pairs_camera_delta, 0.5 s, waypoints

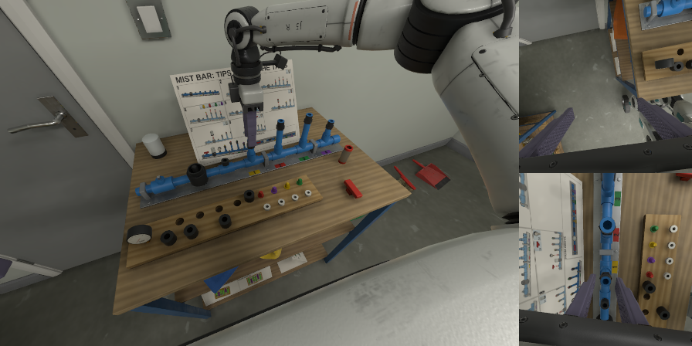R -28 -109 530, 0 66 75, 24 73 -64, 40. L -444 153 233, 0 66 75, 95 -24 21, 128. Base. Head -18 49. Camera 466, 0 -66 -75

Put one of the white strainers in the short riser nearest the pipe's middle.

R: position x=+19 y=+42 z=-57 rotation rx=+0.0 ry=+0.1 rz=+0.0 grip=-5 | L: position x=+0 y=+0 z=+0
